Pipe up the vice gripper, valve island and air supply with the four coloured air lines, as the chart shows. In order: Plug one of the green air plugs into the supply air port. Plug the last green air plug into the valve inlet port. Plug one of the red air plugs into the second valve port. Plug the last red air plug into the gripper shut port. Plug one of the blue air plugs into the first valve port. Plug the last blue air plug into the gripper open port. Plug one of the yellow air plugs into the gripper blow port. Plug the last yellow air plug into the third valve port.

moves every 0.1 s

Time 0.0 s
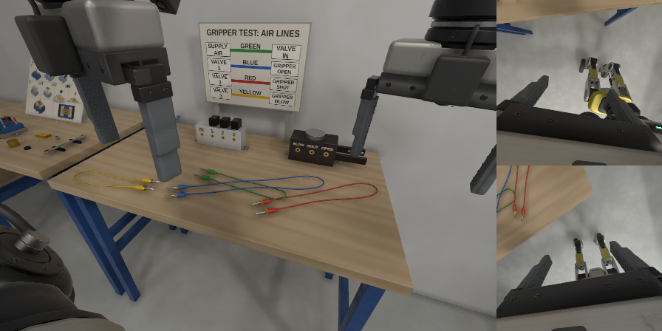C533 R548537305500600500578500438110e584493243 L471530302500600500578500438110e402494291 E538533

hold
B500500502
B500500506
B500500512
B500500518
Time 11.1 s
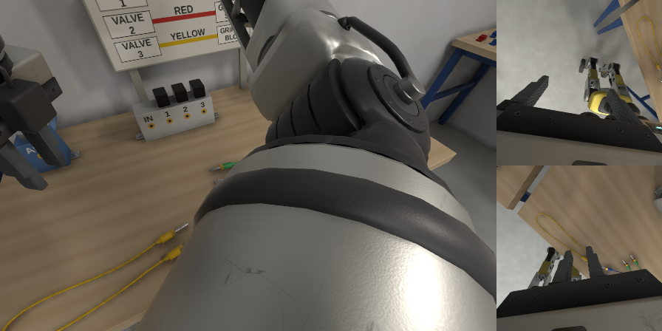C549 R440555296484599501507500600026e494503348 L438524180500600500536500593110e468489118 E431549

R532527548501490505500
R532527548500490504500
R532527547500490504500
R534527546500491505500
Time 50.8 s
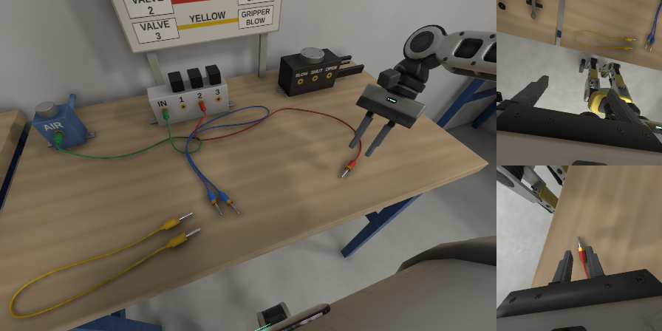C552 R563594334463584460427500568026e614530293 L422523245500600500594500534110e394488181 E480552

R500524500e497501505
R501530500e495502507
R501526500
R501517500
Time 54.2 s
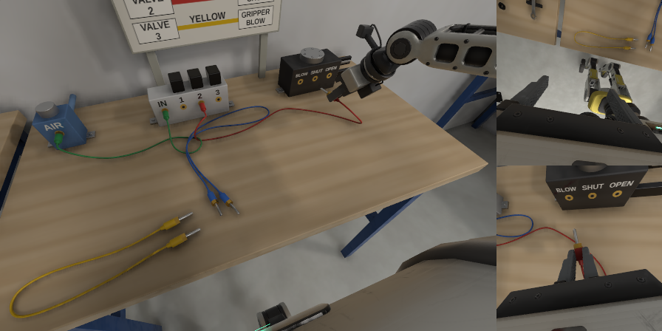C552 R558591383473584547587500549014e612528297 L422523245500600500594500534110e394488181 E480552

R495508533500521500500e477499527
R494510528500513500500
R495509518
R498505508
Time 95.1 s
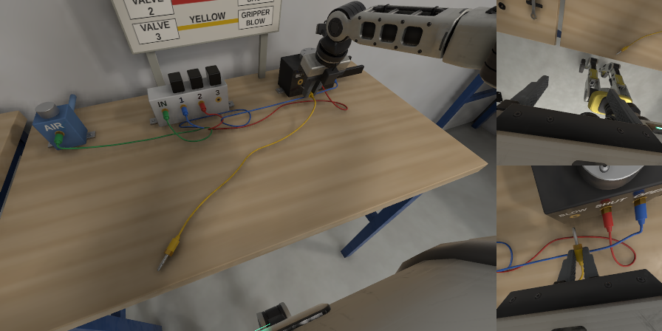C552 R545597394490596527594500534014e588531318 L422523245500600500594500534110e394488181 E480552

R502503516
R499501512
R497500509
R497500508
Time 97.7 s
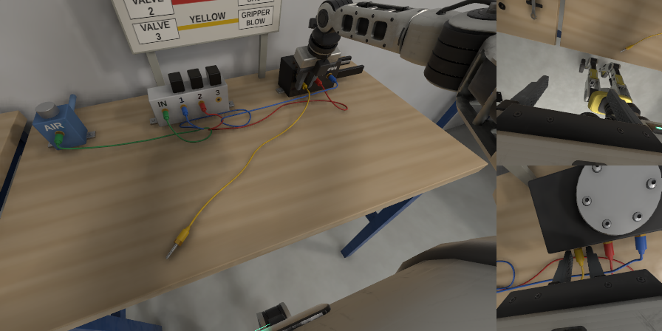C552 R543597405490596527594500534026e573533324 L422523245500600500594500534110e394488181 E480552

R500499500
R500499499
R501494497
R503487492
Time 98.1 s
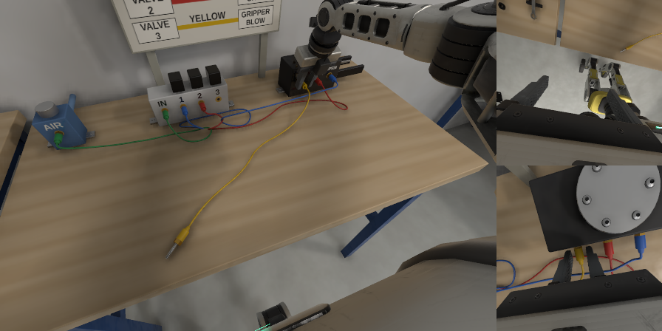C552 R543596405490596527594500534026e575532323 L422523245500600500594500534110e394488181 E480552

R504480479500498500500
R502477466500494500500
R489483457501484501500
R473492452501475501500
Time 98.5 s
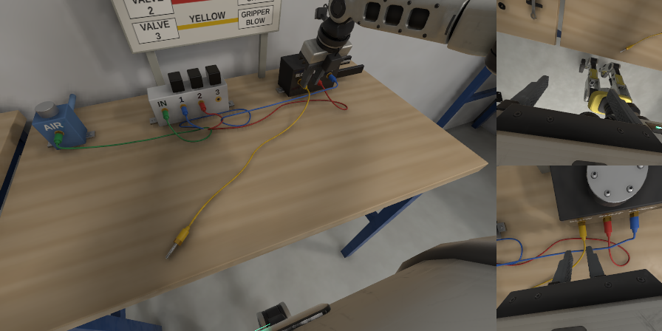C551 R542588392487595527590500544026e589527317 L422523245500600500594500534110e394488181 E480552

R463499450500469501500e517496489
R461500451500468500500
R461500451500468501500
R461501450500468501500
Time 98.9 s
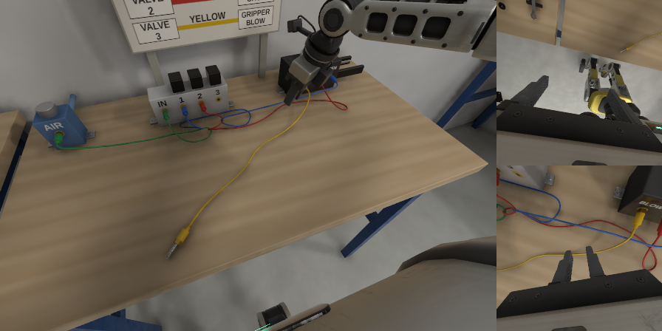C552 R527588371476595520561499579026e594526314 L422523245500600500594500534110e394488181 E480552

R462501451500468501500
R462501451500468501500
R462501451499468501500e490500506
R463500451499468502500e485498509
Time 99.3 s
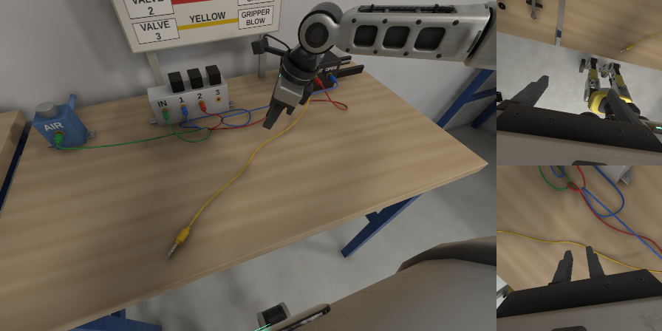C552 R510588350468595506519500598026e592527315 L422523245500600500594500534110e394488181 E480552

R463500451500468502500
R464500451500469501500
R464500450499469501500
R464500451499469501500
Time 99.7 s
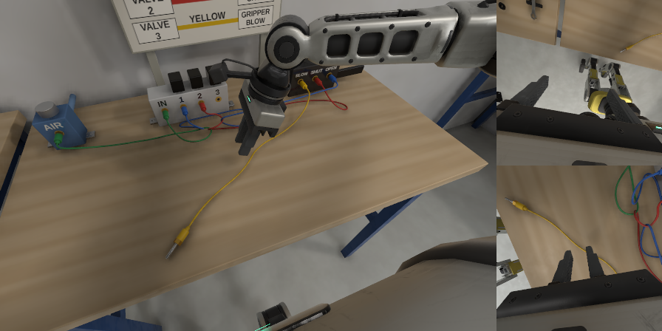C552 R495588329467594491472500596026e583528320 L422523245500600500594500534110e394488181 E480552

R465500451499469501500
R466500451499468501500e460502513
R466500451499468501500e455500512
R466501452499470501500e453502509
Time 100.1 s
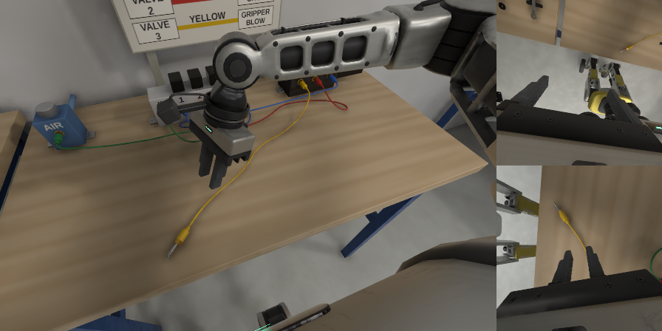C552 R480588308474593476432500573026e566528326 L422523245500600500594500534110e394488181 E480552

R469505456499474501500e454507505
R474510461499478501500e459508502
R482513473499487501500e472508500
R491513485499495500500e485509499
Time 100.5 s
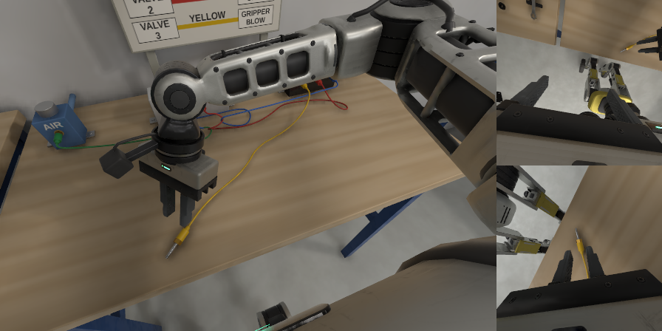C552 R469591292482593467412500548026e549531327 L422523245500600500594500534110e395487181 E480552

R497507495
hold
R500501500
hold
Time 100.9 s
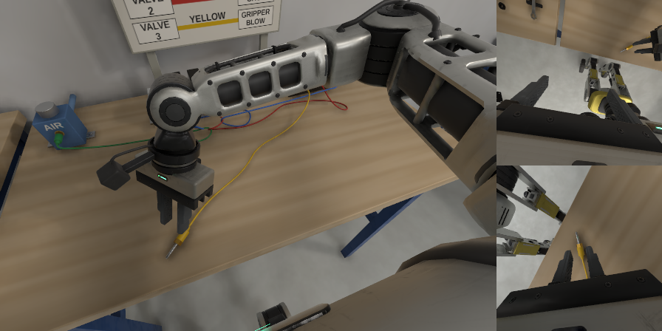C552 R468594291483593467412500547026e547533327 L422523245500600500594500534110e394488181 E480552

hold
R500506500
R500514500500499500500
R500524500500498500500
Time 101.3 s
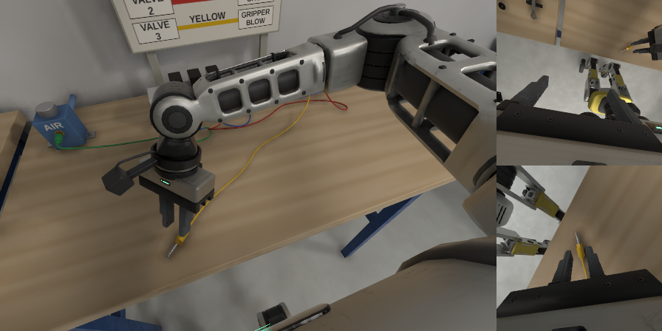C552 R468598291483593467412501547026e547535326 L422523245500600500594500534110e394488181 E480552

R500530500
R501526500500499500500
R501517500
R500508500
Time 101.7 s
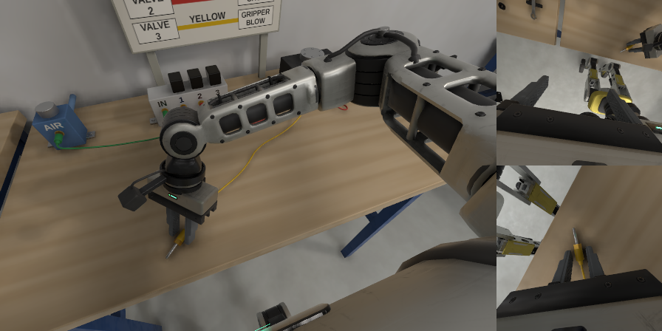C552 R468607291483593466411501545026e546541326 L422523245500600500594500534110e394488181 E480552

hold
hold
R500501501500500500474
hold
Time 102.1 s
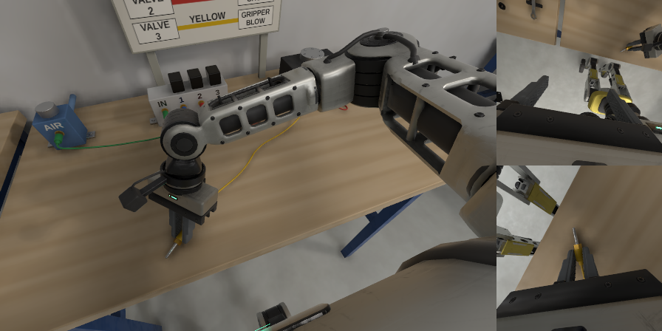C552 R468607291483593466411500545014e546541326 L422523245500600500594500534110e394488181 E480552

hold
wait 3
R501493500
R501484501
R500470505501504500500e505481503
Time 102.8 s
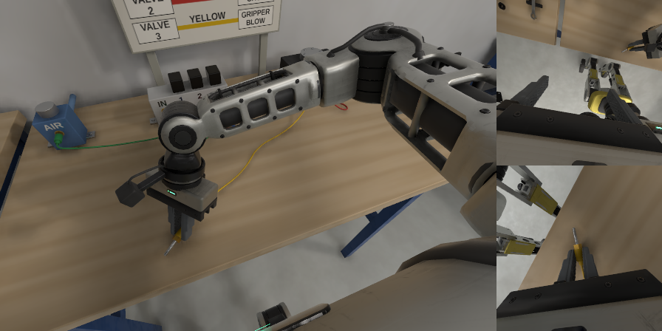C552 R469603291483593467411500546014e547540326 L422523245500600500594500534110e394488181 E480552

R501463510500510500500e509477503
R502471520500519500500e517482502
R503486529500527500500e522489501
R504494534500530500500e523493500
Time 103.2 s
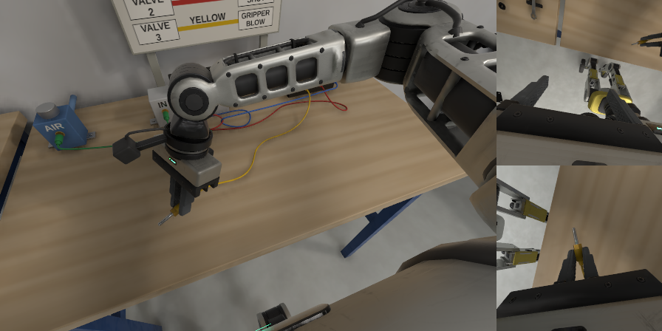C552 R469593301474593474430500571014e553532327 L422523245500600500594500534110e394488181 E480552

R505496535500531500500e521496499
R505496536500532501500e520493499
R505497535500532501500
R505496535500531500500
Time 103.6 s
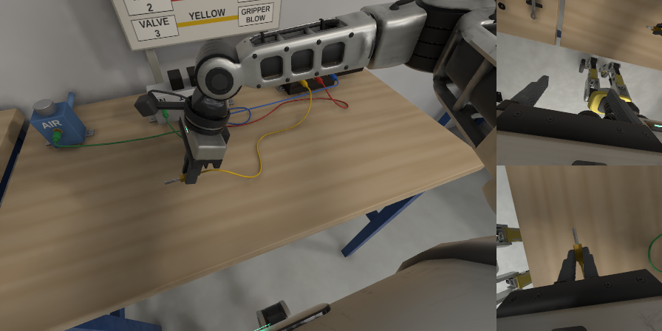C552 R472589316464593488469500595014e562528326 L422522245500600500594500534110e395487181 E480552

R505496536500531500500
R506497536500531500500
R507497536500531500500
R507497535500531500500
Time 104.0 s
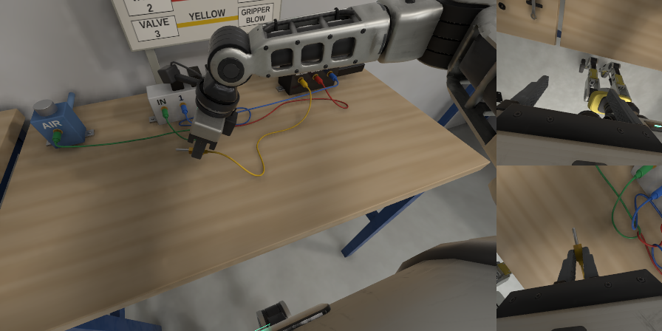C552 R474588329462593503509500600014e566526326 L422522245500600500594500534110e395487181 E480552

R507497535500532500500
R507497535500532499500e497493501
R507496535500531499500e494492501
R507497535501531500500e494495501
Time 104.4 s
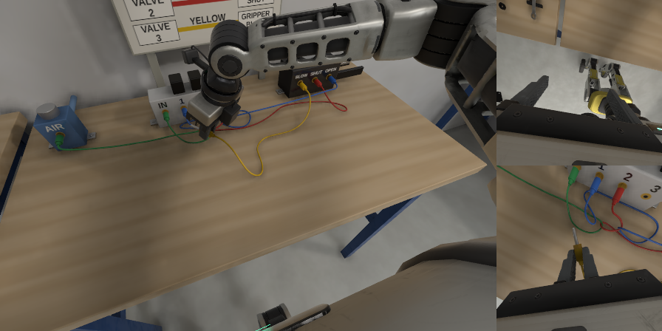C551 R477589346470593521557500582014e565526326 L422524245500600500594500534110e394487181 E480552

R509498535501531500500e493498501
R509495535500532500500e491495501
R508498533500531500500
R506508530500527500500
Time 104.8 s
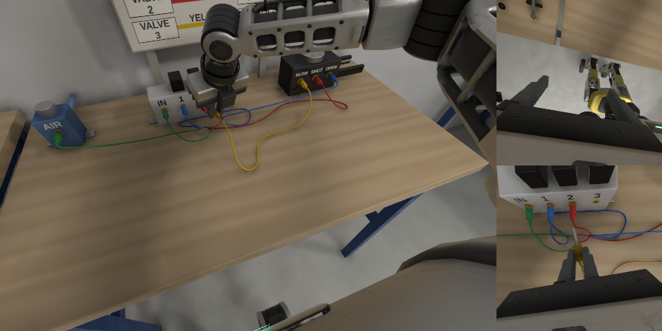C552 R481587361482593533588500548014e561524326 L422523245500600500594500534110e395487181 E480552

R505517527500521500500
R503520518501512500500
R500517508
R499510502
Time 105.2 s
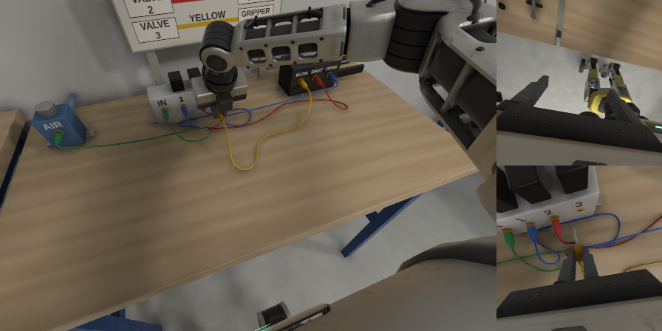C552 R482595367487593536594500534014e556528327 L422523245500600500594500534110e395487181 E480552

R499503500500500500500
hold
hold
hold
R502501505
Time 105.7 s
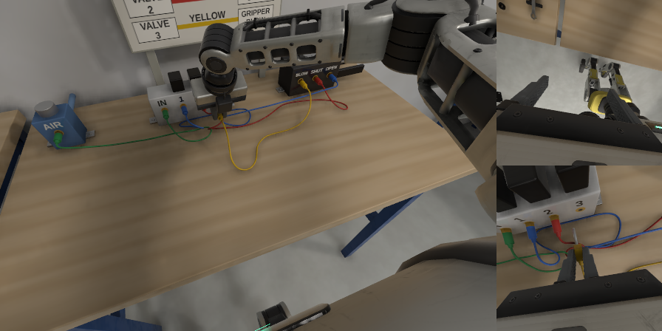C552 R482595367487593536594500534014e556529327 L422523245500600500594500534110e395487181 E480552

R505502510
R507503515
R506503517
R502502516
